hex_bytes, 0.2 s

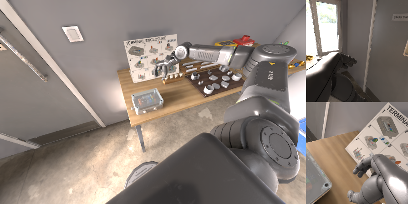R 46 420 556, -12 99 -10, -71 -2 70, 40, tips 15 20 124, 23 74 126, 6 74 125, -10 40 66, -21 39 59. L -535 104 -60, -32 66 68, 94 33 12, 96, tips 15 12 123, 21 -106 124, 4 -106 125, -13 -107 122, -28 -104 102. Base. Head -32 50. Camera 553, 0 78 63, 100 0 0

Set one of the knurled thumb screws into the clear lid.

55287983284972B60394B8008008008008008008008008008008008008008008007FD8007FC800800800000800800800800800800800800800800800800800800800800800800800800
